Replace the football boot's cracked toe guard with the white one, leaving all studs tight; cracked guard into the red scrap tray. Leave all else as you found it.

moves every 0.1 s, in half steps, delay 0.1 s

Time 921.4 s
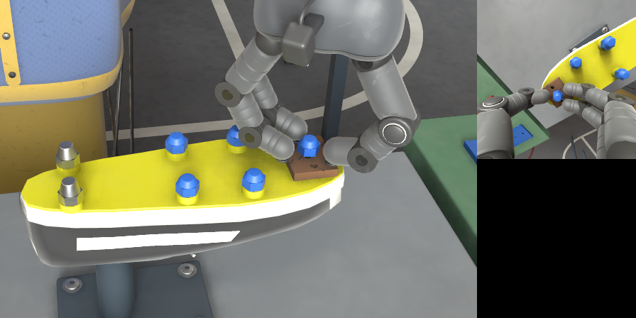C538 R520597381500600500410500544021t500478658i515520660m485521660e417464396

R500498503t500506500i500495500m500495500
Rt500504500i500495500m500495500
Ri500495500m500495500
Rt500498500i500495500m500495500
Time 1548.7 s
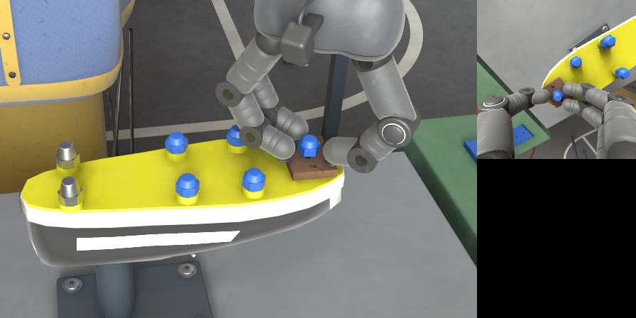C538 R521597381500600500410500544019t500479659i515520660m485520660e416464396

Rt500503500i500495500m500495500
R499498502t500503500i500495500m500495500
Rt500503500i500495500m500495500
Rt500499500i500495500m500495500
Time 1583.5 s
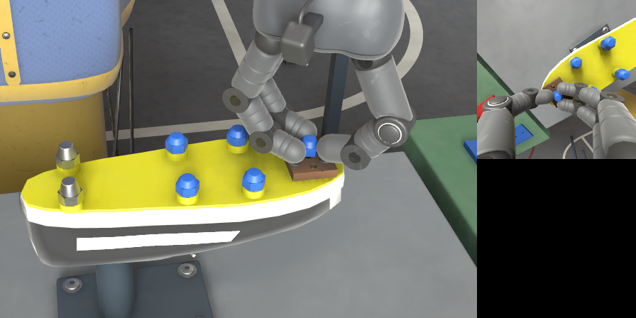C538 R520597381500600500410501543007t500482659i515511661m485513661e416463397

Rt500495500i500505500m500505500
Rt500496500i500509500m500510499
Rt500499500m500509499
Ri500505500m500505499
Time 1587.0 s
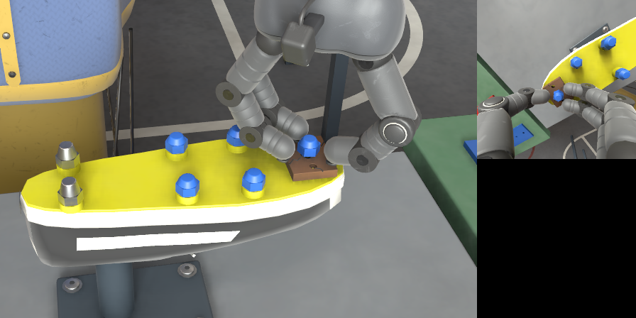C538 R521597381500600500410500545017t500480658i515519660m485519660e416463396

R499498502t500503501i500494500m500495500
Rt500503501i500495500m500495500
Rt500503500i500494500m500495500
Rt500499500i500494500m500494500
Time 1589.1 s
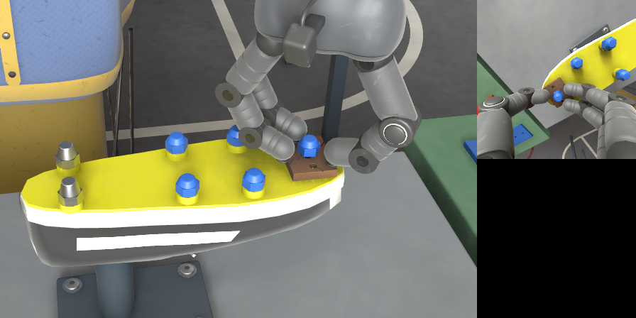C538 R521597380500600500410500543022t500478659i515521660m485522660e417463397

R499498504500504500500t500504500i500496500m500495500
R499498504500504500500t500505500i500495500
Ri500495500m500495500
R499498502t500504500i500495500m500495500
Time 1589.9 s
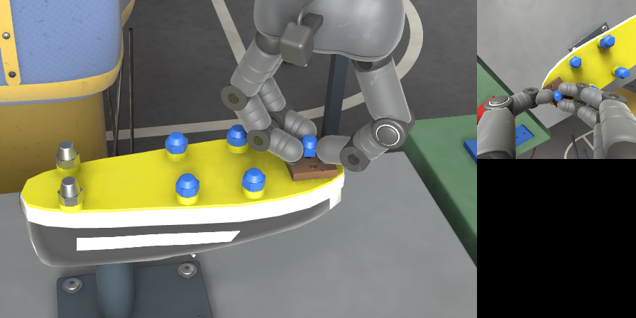C538 R520597381500600500411500545006t500483659i515511660m485511661e416463396

Rt500501499i500500499m500499499
R502498501498498499500t500504498i500499498m500499498
R502498501500496500500t500506497i500498498m500498497
Rt500504498m500497498
R500498503500498500500t500501500i500499500m500499500
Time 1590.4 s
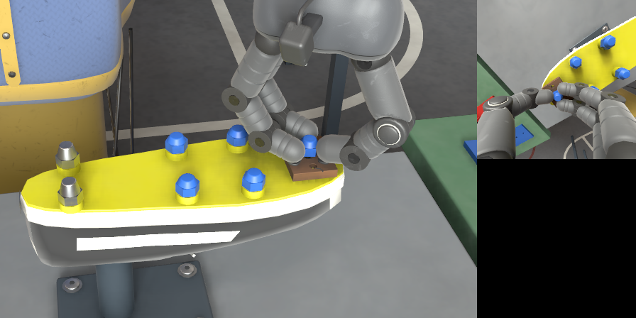C538 R520597381500600500410500543004t500484658i515511660m485511660e417463396

Rt500497501i500501501m500501501
Rt500496501i500503501m500502501
Rt500495500i500504500m500504500
Rt500495500i500505500m500505500
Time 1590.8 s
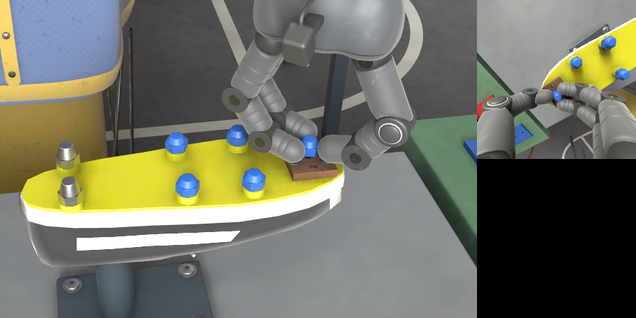C538 R520597381500600500409500542009t500481659i515512660m485512661e417463396

R499498502i500509500m500509500
Rt500499500i500507500m500507500
Ri500504500m500504500
hold
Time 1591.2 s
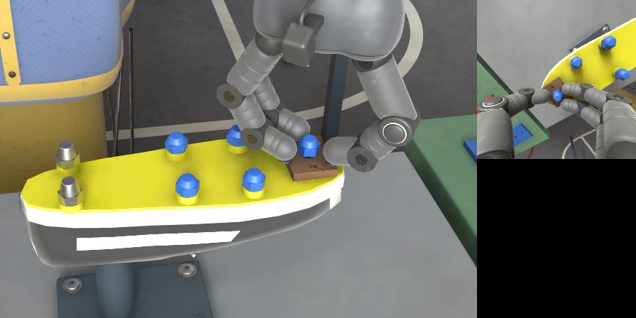C538 R520597381500600500409500543020t500478659i515520660m485520661e416463396

hold
R502498501500502500500
R502498501500506500500t500506500i500496500m500495500
Ri500495500m500494500
Rt500506500i500495500
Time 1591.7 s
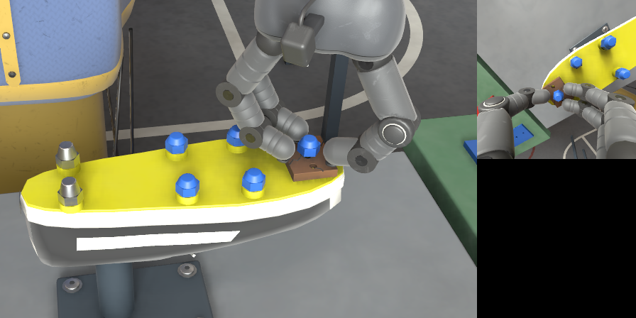C538 R521597381500600500410500544019t500479659i515520660m485520661e417464396

Rt500504500i500495500m500494500
Ri500495500m500494500
Rt500498500i500495500m500494500
Rt500497499i500495500m500494499
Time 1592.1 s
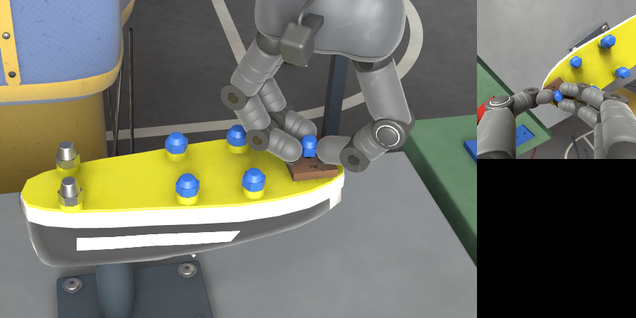C538 R521597381500600500411500545006t500485659i515513660m485512661e417464396

Rt500501498i500499499m500498498
Rt500504498i500499498m500498498
R502498501500498500500t500506498i500498498m500497498
R500498500500496500500i500497498m500496498
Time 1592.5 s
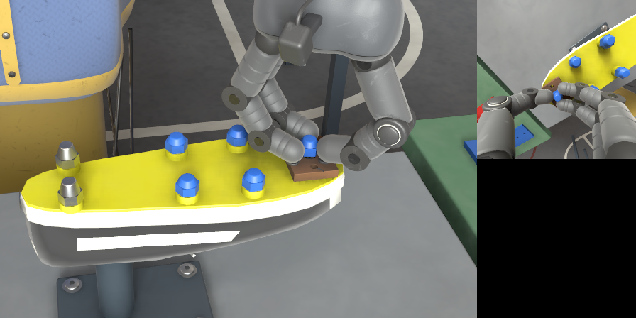C538 R521597381500600500411500545005t500484658i515512660m485511660e417464396

Rm500497498
R499496502500498500500t500501499i500499499m500499499
Rt500499500i500501500m500501500
Rt500497500i500503500m500502500
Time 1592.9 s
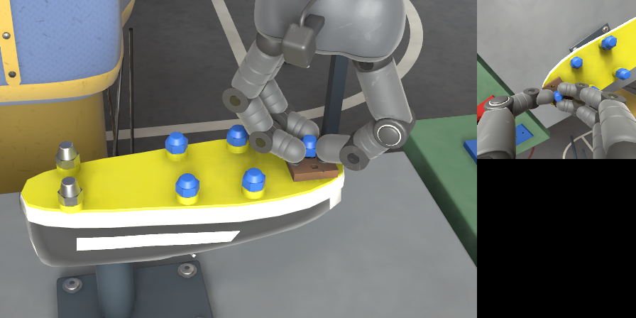C538 R521597381500600500410500543004t500485658i515511660m485511660e417464396

Rt500496500i500504500m500503500
Rt500495500i500505500m500504500
Rt500495500i500507500m500509499
Rt500497500m500509499
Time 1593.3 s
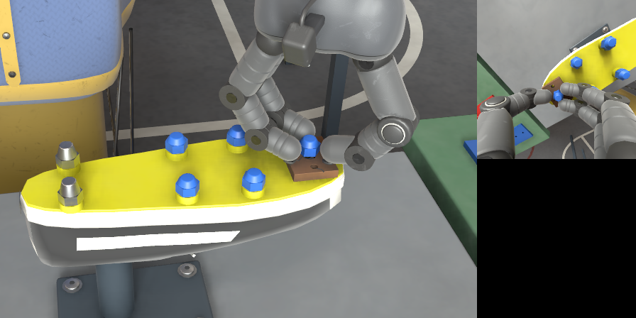C538 R521597381500600500410500543013t500480658i515516660m485515661e416463396

Rm500505499
Rm500501500
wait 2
R500498503499502502500
R500500503499504502500t500504500i500497500m500497500
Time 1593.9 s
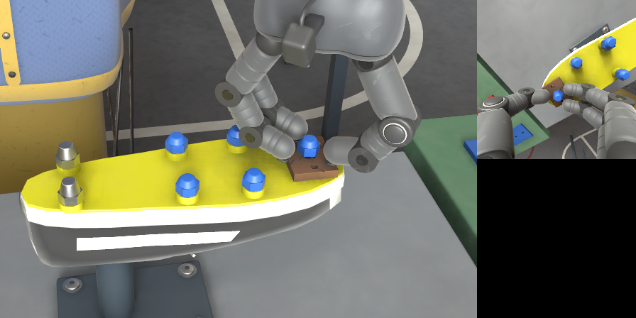C538 R521597381500600500410500543021t500478658i515521660m485521660e416463396

R500500503498504499500t500505500i500496500m500495500
Rt500505500i500496500
Rt500503500i500496500m500495500
Rt500503500i500496500m500495500
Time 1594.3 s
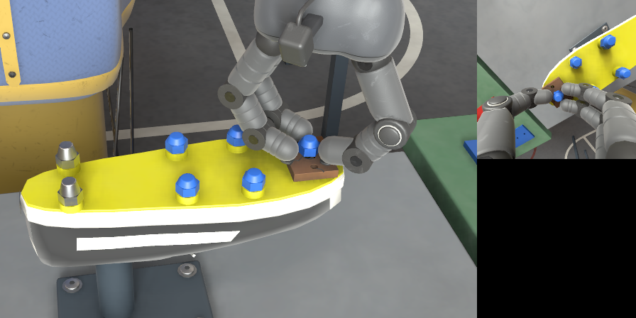C538 R521597381500600499411501545011t500483658i515516660m485516660e417464396

Rt500503500i500496500
Rt500498500i500496500m500495500
Ri500496500m500495500
Rt500498500i500495500m500495500
R500498503500498500500t500501500i500501500m500499500
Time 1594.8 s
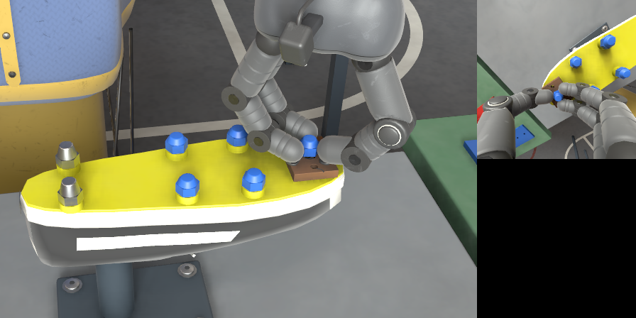C538 R520597381500600499411500545007t500482658i515512660m485511660e416464396

R502498501500496500500t500503499i500500499m500499499
R502498501500496500500t500504498i500499498m500498498
Rt500501499i500500499m500500499
Rt500497500i500505500m500505499
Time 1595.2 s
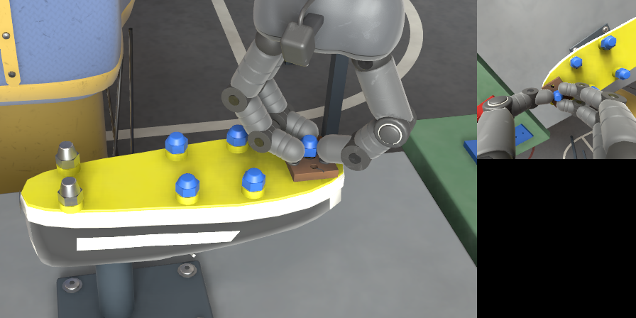C538 R521597381500600500410500543005t500484658i515512660m485511660e417463396

Rt500494501i500508501m500509500
Ri500508501m500509500
hold
Rm500502500
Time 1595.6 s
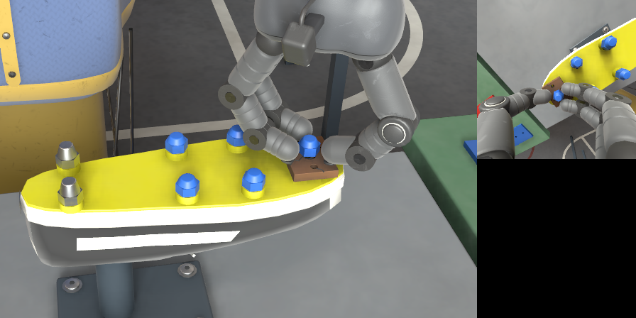C538 R521597381500600500410500543018t500479659i515519660m485519660e417463396

hold
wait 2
R499498502500502500500
R499498502500504500500t500505500i500495500m500496500
R500498503500504500500t500506500m500495500
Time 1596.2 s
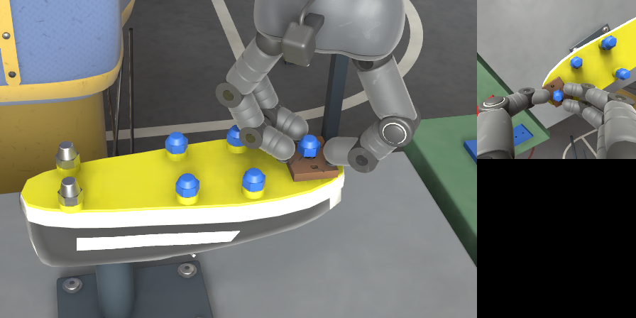C538 R521597381500600500410500543020t500478659i515521660m485521660e416463396

Ri500494500m500495500
Rt500504500i500494500m500495500
Rt500503500i500494500m500495500
R499498502t500498499i500494499m500495500
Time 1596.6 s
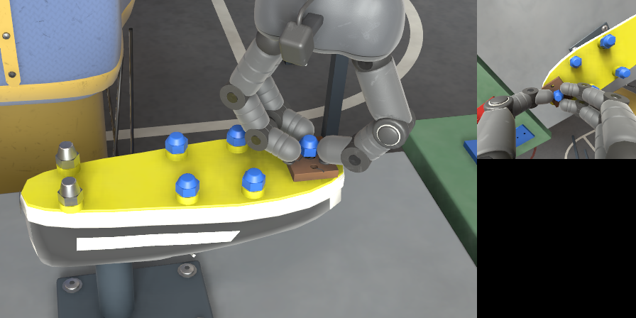C538 R521597381500600500411500545009t500484659i515514661m485515660e416464396

Rt500498499i500500499m500495500
Rm500495500
Rt500501500i500499500m500500499
Rt500503499i500496499m500499498
R502498501500498500500t500505498i500495498m500498498
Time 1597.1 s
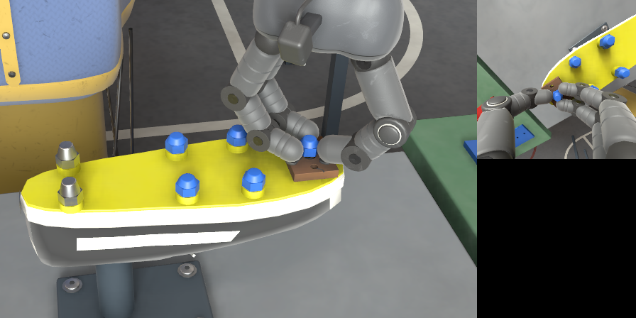C538 R520597381500600500411500545006t500483658i515512660m485511660e416464396

Rt500503499
R502498501500496500500t500503499i500497499m500497499
Rt500501499i500498499m500498499
Rt500499500i500500501m500500499
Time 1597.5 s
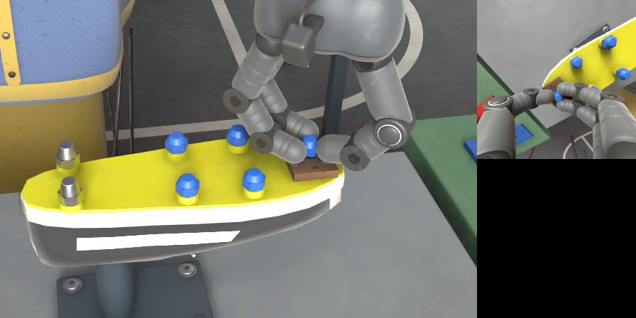C538 R521597381500600500410500543004t500485658i515511660m485511660e417464396

R499498502t500498500i500502500m500502500
Rt500497500i500503500m500503500
Rt500496500i500504500m500504500
Rt500494500i500509500m500508500
Rt500497500m500508500
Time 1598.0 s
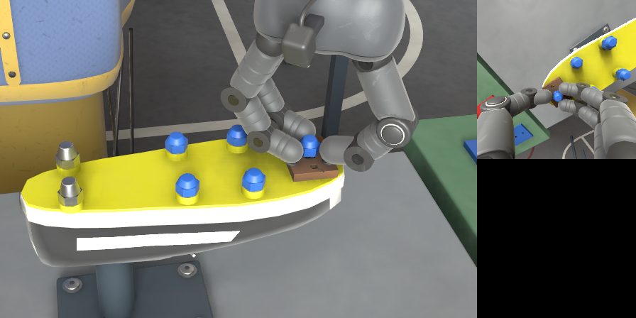C538 R521597381500600500410500543014t500480658i515515660m485516660e416464396

Rm500505500
Ri500502500
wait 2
R500498503500502500500
R500496503500504500500t500504500i500496500m500496500
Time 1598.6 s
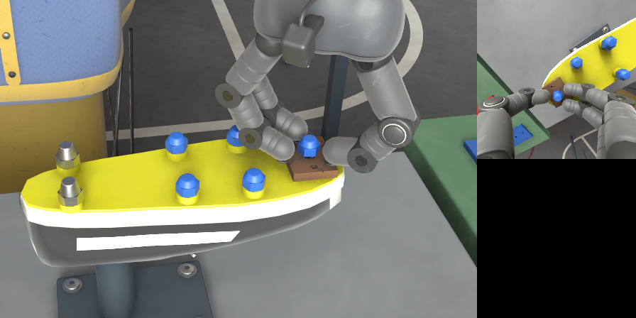C538 R521597381500600500410500543020t500478658i515521660m485521660e416464396

R500496503500504500500t500505500i500495500m500495500
Ri500495500
Rt500503500i500495500m500495500
Rt500503500i500495500m500495500
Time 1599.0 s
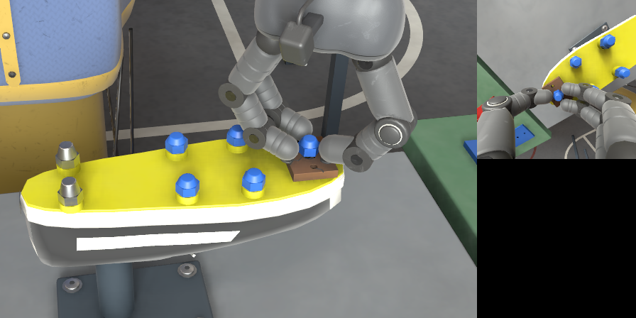C538 R521597381500600500411500545012t500483658i515516660m485517660e416464396

Ri500495500m500495500
Rt500498500i500495500m500495500
Ri500500499m500495500
Ri500501499m500495500
R502498501500498500500t500502500i500498499m500499499
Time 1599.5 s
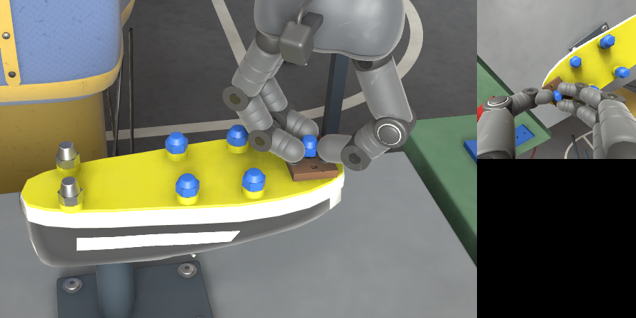C538 R520597381500600500411500545006t500483658i515511661m485511661e416464396

R502498501500496500500t500505499i500496499m500499498
Rt500505498i500495498m500498497
R499498502499498502500t500501499i500499499m500500499
R499498502t500496500i500505500m500506500
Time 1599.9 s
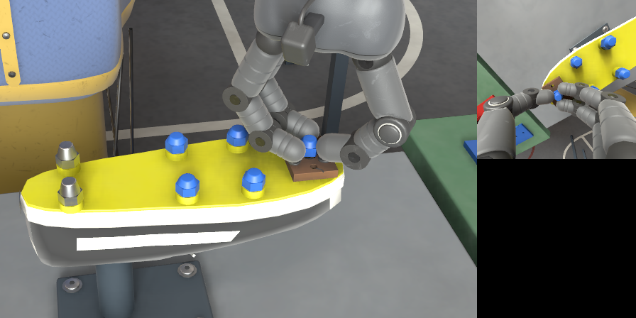C538 R521597381500600500410500543004t500485658i515511660m485511660e416464396

Rt500494500i500509500m500509500
Rt500494501i500509500m500509500
hold
hold
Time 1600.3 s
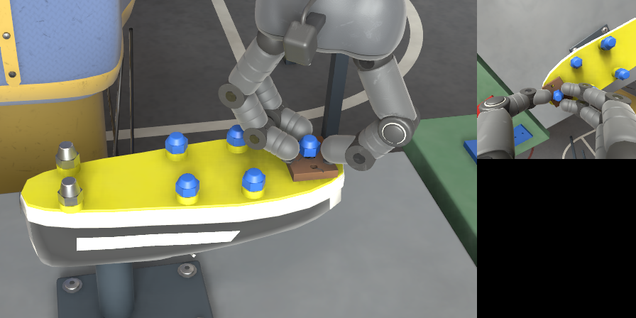C538 R521597381500600500410500543018t500479659i515519660m485519660e417463397

hold
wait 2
R500498503500502500500
R500498503500504500500t500506500i500496500m500496500
R502498501500504500500i500495500m500495500
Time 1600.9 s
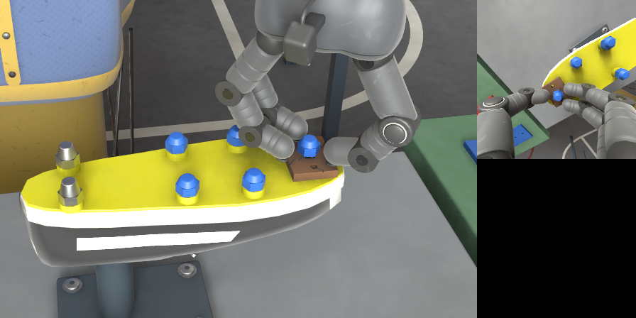C538 R521597381500600500410500543021t500477659i515521660m485521660e417463397

Rt500506499i500495500m500495500
Rt500504499i500495500m500495500
Rt500503500i500495500m500495500
Ri500495500m500495500
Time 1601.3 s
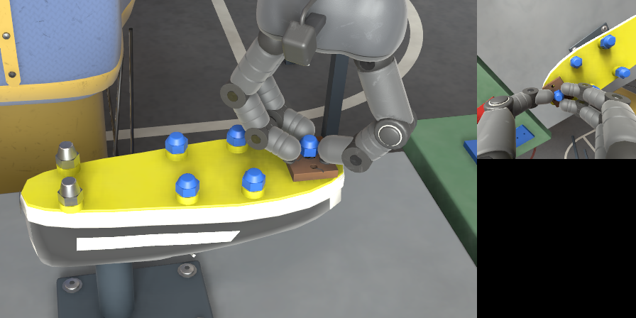C538 R521597381500600500411500545008t500485658i515515660m485515660e417464396

Rt500498500i500495500m500495500
Ri500501500m500495500
Rt500500499i500499499m500498499
R500498503500498500500t500503499i500498499
R500500503500496500500t500505498i500496498m500497497
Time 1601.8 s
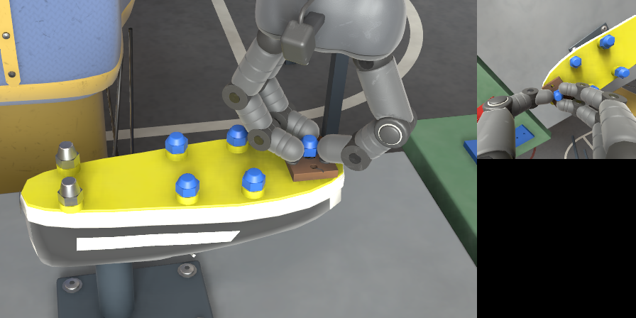C538 R521597381500600500411500545006t500484658i515512660m485511661e417464396

Rt500503499i500497499m500498499
R499498502500498500500t500500499i500499500m500499500
Rt500498500i500502500m500501501
Rt500496500i500503500m500503500
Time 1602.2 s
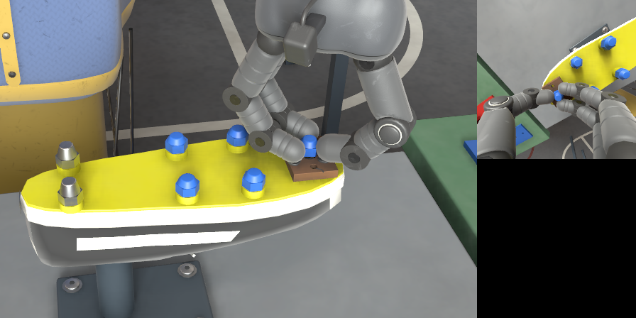C538 R521597381500600500410500543005t500484658i515512660m485511660e417464396

Rt500496500i500505500m500504500
Rt500495500i500505500m500505500
Ri500506500m500509500
Rm500506500
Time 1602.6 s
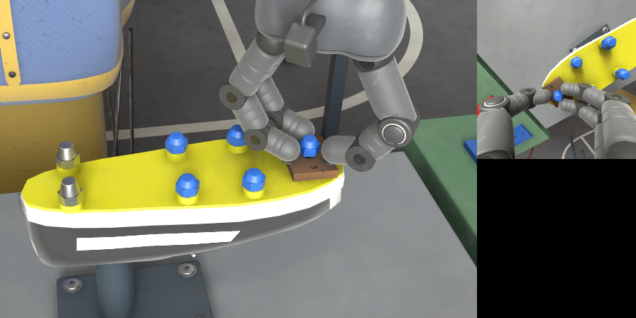C538 R521597381500600500410500543015t500479658i515517660m485516660e417464396

hold
hold
hold
R500498503498502499500
R500498503498504499500t500505501i500496500m500495500
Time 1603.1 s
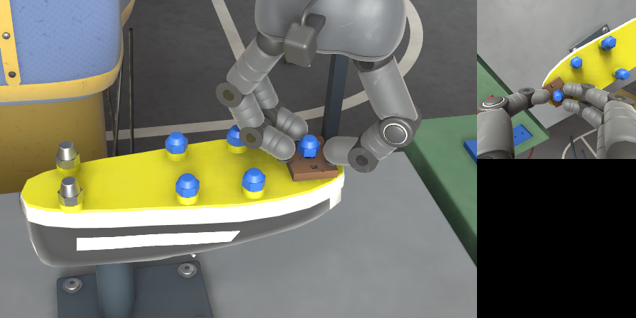C538 R521597381500600500410500543020t500478658i515520660m485521660e417464396

R500498503500504500500t500506501i500495500
Rt500505500i500495500m500495500
Rt500504500i500495500m500494500
Rt500503500i500495500m500494500
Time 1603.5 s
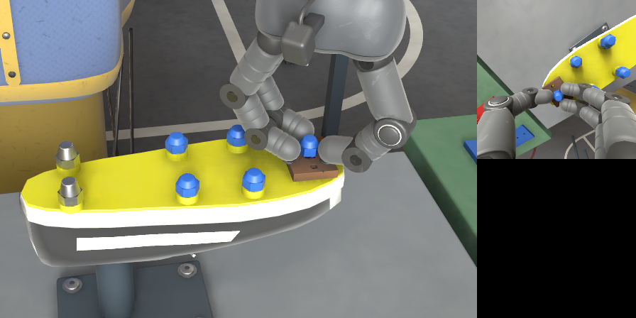C538 R521597381500600500411500545009t500484659i515515660m485515660e417464396

Rt500503500i500495500m500494500
Rt500498500i500500499m500494500
R499498502t500500499i500499499m500499499
Rt500503498i500498498m500499498
R500498500500498500500t500505497i500496498m500498497
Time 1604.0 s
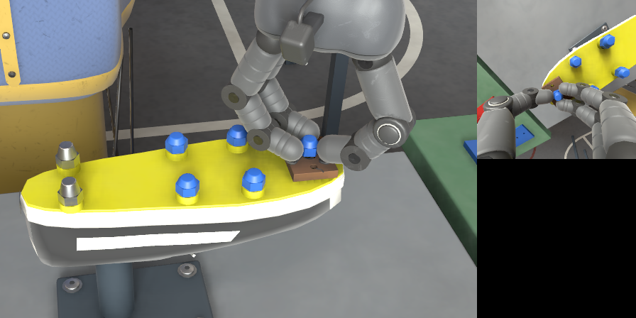C538 R521597381500600500411500545005t500484659i515513660m485511661e417464396

R502498501500496500500t500504498i500497499m500498498
Rt500502499i500498500m500498499
R499496502500498500500t500501500i500499500m500499500
Rt500498500i500501500m500501500
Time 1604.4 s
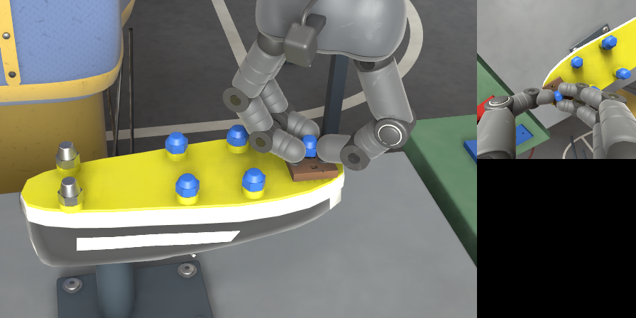C538 R521597381500600500410500543004t500485658i515512660m485511660e417464396

Rt500497500i500503500m500502500
Rt500496500i500504500m500504500
Rt500495500i500505500m500505500
Rt500496500i500506500m500509500
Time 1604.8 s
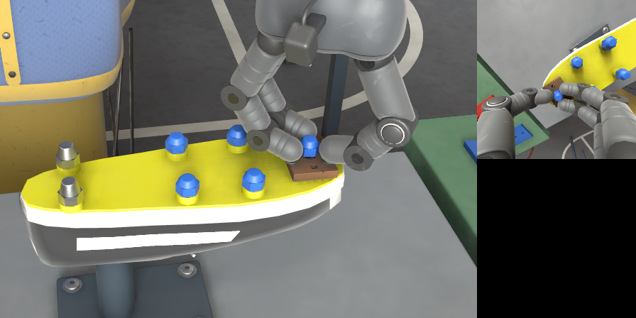C538 R521597381500600500409500543012t500481659i515516660m485515660e417464396

Rt500497500
Rm500504500
hold
Rm500499500
hold
R500498503500502500500
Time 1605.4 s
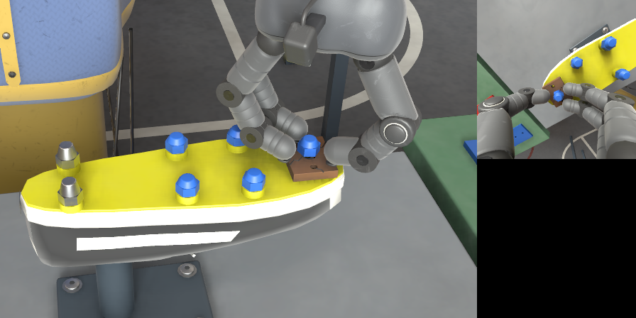C538 R521597381500600500409500543020t500478659i515520660m485521660e417464396

R499498504500506500500t500505500i500496500m500496500
Ri500495500m500495500
Rt500505500i500495500m500495500
Rt500504500i500495500m500495500
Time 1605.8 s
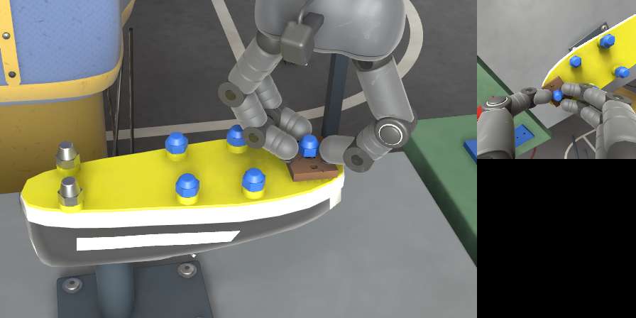C538 R521597381500600500411500545013t500482659i515517660m485517660e417464396

Rt500503500i500495500m500495500
Rt500498500i500495500m500495500
Ri500499500m500494500
Ri500501500m500494500
Rt500503499i500498499m500499499
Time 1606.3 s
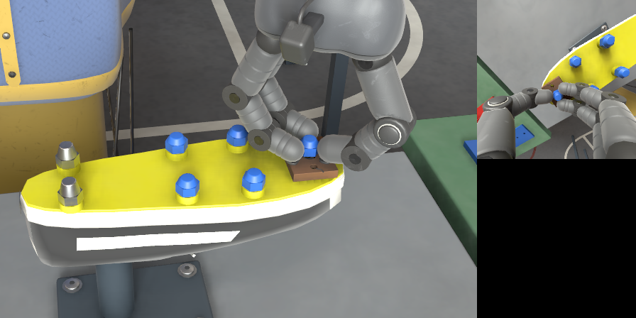C538 R520597381500600500411500545007t500482659i515512660m485510661e417464396

R502498501500498500500t500505498i500497498m500499497
R502498501500496500500t500506498i500495498m500498497
R500498500500496500500t500503499i500497499m500498499
R499498502t500499500i500499500m500499500
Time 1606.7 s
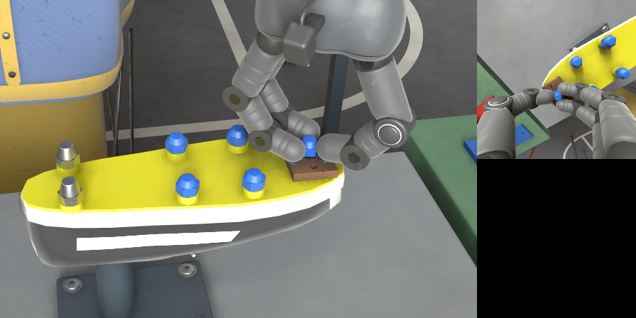C538 R521597381500600500410500543004t500485658i515512660m485510660e417464396

Rt500497500i500502500m500500501
Rt500496500i500503500m500502500
Rt500496500i500504500m500504500
Rt500495500i500505500m500505500
Ri500507500m500511500
